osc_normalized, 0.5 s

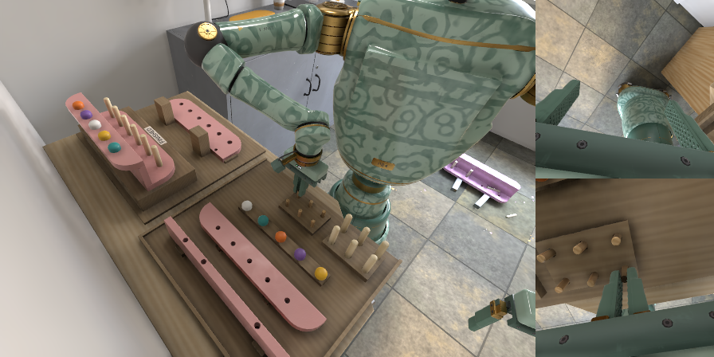R 296 -187 53, 1 0 -100, -37 -93 0, 8. L 498 278 111, 0 0 -100, 0 -100 0, 110. Base. Camera 797 -83 638, -63 -25 -74, -42 91 5

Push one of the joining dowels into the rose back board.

[0.066, -0.161, 0.531, 0.000, 0.000, 0.000, 1.00, 0.000, 0.000, 0.000, 0.000, 0.000, 0.000, -1.00, 0.000, 0.000, 0.000]
